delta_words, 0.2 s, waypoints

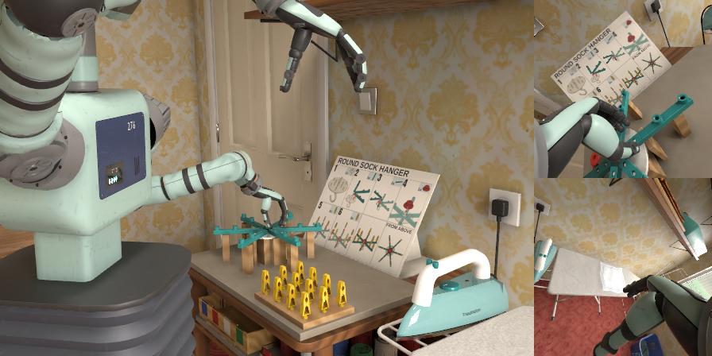R 73 30 759, 0 100 0, 98 0 -20, 81, tips 13 -10 103, 18 89 104, 3 90 105. L 12 432 1466, 10 99 -11, -84 3 -55, 27, tips 12 -19 104, 19 -59 105, 3 -59 105. Base. Camera 567, -1 20 98, 100 3 0

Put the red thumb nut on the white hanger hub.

L left 2 up 21 away 32 ccw 7 tipleft 2 open 21t500510500i499489500m500489500
